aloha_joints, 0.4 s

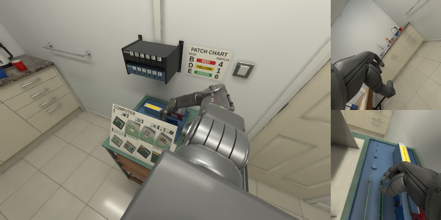R joints 6 73 -44 66 116 -24 -11, 389 -550 81, -7 33 -94, 92 -34 -19, 15, tips 13 26 104, 20 53 105, 5 54 105, -8 34 55, -18 33 50. L joints 13 53 -8 126 29 -65 27, 530 300 378, 41 8 -91, -90 15 -40, 28, tips 13 -11 91, 13 -67 92, 5 -36 62, -8 -34 55, -18 -33 50. Torso joints 921. Base. Head -60 46. Camera 93 -71 772, 35 -60 -72, -87 -50 0
[0.228, 0.933, -0.140, 2.207, 0.511, -1.126, 0.464, 0.35, 0.013, -0.011, 0.091, 0.013, -0.067, 0.092, 0.005, -0.036, 0.062, -0.008, -0.034, 0.055, -0.018, -0.033, 0.050, 0.107, 1.276, -0.772, 1.154, 2.025, -0.411, -0.200, 0.18, 0.013, 0.026, 0.104, 0.020, 0.053, 0.105, 0.005, 0.054, 0.105, -0.008, 0.034, 0.055, -0.018, 0.033, 0.050, 0.921, 0.000, 0.000, 0.000, -1.051, 0.799]

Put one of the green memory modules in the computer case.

[0.227, 0.933, -0.140, 2.207, 0.512, -1.126, 0.464, 0.35, 0.013, -0.011, 0.091, 0.013, -0.067, 0.092, 0.005, -0.036, 0.062, -0.008, -0.034, 0.055, -0.018, -0.033, 0.050, 0.347, 1.282, -1.050, 1.198, 1.416, -0.496, 0.799, 0.16, 0.013, 0.026, 0.105, 0.020, 0.051, 0.105, 0.005, 0.052, 0.105, -0.008, 0.034, 0.056, -0.018, 0.033, 0.050, 0.921, 0.000, 0.000, 0.000, -1.049, 0.799]
